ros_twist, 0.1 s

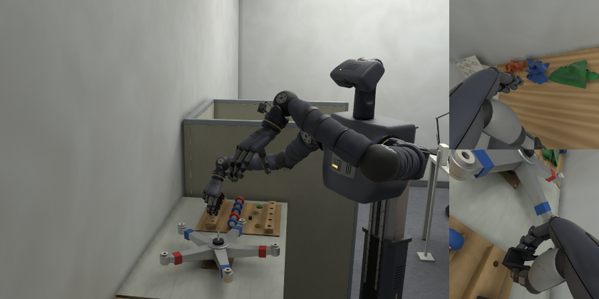R 338 -647 855, 18 -14 -97, 63 78 0, 25, tips 16 26 124, 23 66 125, 7 66 125, -10 41 57, -22 42 51. L 547 95 1279, 0 0 -100, -100 0 0, 96, tips 15 12 123, 21 -106 124, 4 -106 125, -13 -107 122, -28 -104 102. Base. Camera 1134 1150 1672, -42 -87 -26, -90 43 0

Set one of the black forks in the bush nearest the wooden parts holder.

right_twist: {linear: {x: -0.054, y: 0.109, z: 0.081}, angular: {x: 0.00, y: 0.01, z: -1.36}}
right_gripper: {position: 0.010}
right_thumb: {thumb_x: 0.000, thumb_y: 0.000, thumb_z: 0.000}
right_index: {index_x: 0.000, index_y: 0.000, index_z: 0.000}
right_middle: {middle_x: 0.000, middle_y: 0.000, middle_z: 0.000}
right_ring: {ring_x: 0.000, ring_y: 0.000, ring_z: 0.000}
right_little: {little_x: 0.000, little_y: 0.000, little_z: 0.000}
left_twist: {linear: {x: 0.000, y: 0.000, z: 0.000}, angular: {x: 0.00, y: 0.00, z: 0.00}}
left_gripper: {position: 0.096}
left_thumb: {thumb_x: 0.000, thumb_y: 0.000, thumb_z: 0.000}
left_index: {index_x: 0.000, index_y: 0.000, index_z: 0.000}
left_middle: {middle_x: 0.000, middle_y: 0.000, middle_z: 0.000}
left_ring: {ring_x: 0.000, ring_y: 0.000, ring_z: 0.000}
left_little: {little_x: 0.000, little_y: 0.000, little_z: 0.000}
cmd_vel: {linear: {x: 0.000, y: 0.000}, angular: {z: 0.00}}
